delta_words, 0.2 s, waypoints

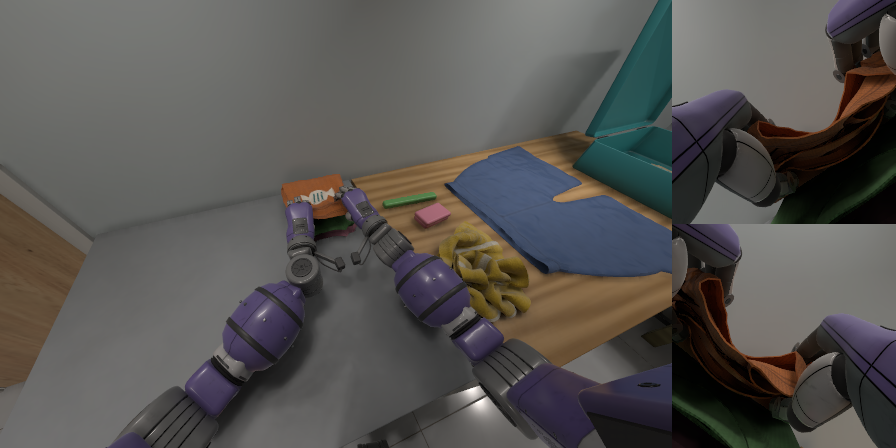R 13 441 490, -36 60 72, -33 -80 50, 6, tips 16 39 123, 21 60 124, 4 60 124, -12 57 122. L -93 441 450, -20 60 78, 7 80 -60, 5, tips 16 -40 123, 21 -60 125, 4 -61 125, -13 -57 122. Base. Head -11 47. Camera 1284, 0 73 68, 100 0 0

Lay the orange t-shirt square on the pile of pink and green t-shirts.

R down 1 near 1 close 6t501506498i500496499m500498499r500500500 L right 1 down 1 near 1 close 5t500495498i500505498m500502499r500500500 B500500500 E501500
